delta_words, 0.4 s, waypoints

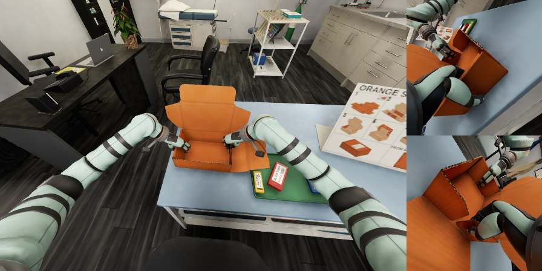R 112 501 357, 5 98 21, -98 0 22, 0, tips 13 33 103, 17 41 104, 3 43 105. L -115 518 352, 1 99 14, -100 0 6, 30, tips 13 -24 104, 17 -66 105, 3 -66 105. Base. Head 4 40. Camera 541, -1 76 65, 100 1 0

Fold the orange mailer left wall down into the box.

R right 1 down 3 away 1 tipaway 0t507532480i498473480m501495498 L left 1 down 1 away 1 tipaway 0 close 9t500492499i500503500m500502500 B500500500 E500500
